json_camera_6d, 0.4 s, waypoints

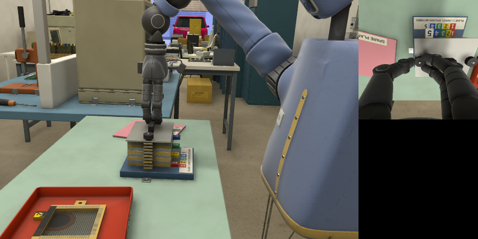R -71 -11 924, -3 96 28, -10 28 -96, 13, tips 0 -18 175, 15 18 177, -15 18 177. Base. Camera 379, 3 -96 -29
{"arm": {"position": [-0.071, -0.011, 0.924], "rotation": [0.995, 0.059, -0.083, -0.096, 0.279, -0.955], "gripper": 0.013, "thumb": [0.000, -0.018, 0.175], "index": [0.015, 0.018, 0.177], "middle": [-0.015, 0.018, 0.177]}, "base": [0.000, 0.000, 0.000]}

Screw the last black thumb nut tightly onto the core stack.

{"arm": {"position": [-0.070, -0.011, 0.922], "rotation": [0.660, 0.237, -0.713, -0.751, 0.164, -0.640], "gripper": 0.001, "thumb": [0.000, -0.011, 0.173], "index": [0.015, 0.013, 0.175], "middle": [-0.015, 0.012, 0.175]}, "base": [0.000, 0.000, 0.000]}
